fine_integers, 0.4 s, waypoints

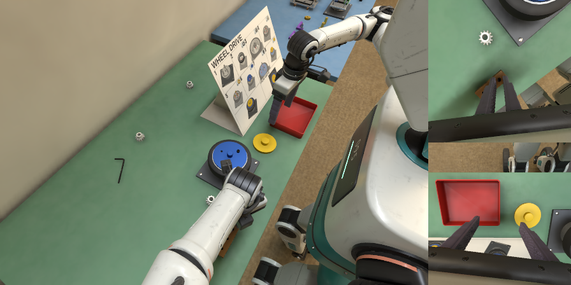R 340 -271 94, 0 0 -100, 17 98 0, 95. L 305 148 49, 0 -1 -100, -56 -83 0, 17. Base. Camera 254 344 730, 28 -49 -82, -86 -50 0
33991,-27055,9359,-2724,-31289,-24,9496,30455,14800,4869,30008,-9168,88,1666,0,0,0

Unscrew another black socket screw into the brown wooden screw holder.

33996,-27073,9354,-2726,-31284,-4,9496,32850,11437,10230,26191,-17332,44,1666,13,-4,-1
